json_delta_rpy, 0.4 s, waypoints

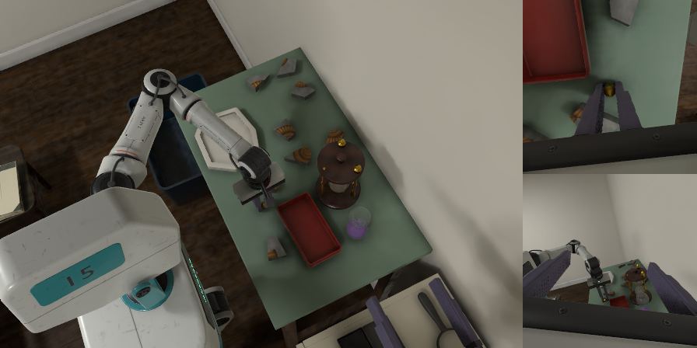R 480 -213 449, 4 100 -7, 92 -7 -38, 128. L 367 232 13, 0 0 -100, -99 -11 0, 19. Base. Camera 235 -337 1370, 11 43 -89, 91 -40 -8

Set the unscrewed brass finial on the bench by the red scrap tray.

{"right": {"position": {"x": 0.0, "y": -0.1, "z": -0.1}}, "left": {"position": {"x": 1.0, "y": -0.1, "z": 0.0}, "grip": 0.23}, "base": {"forward": 0.2, "left": 0.0, "turn_left": 0.0}}
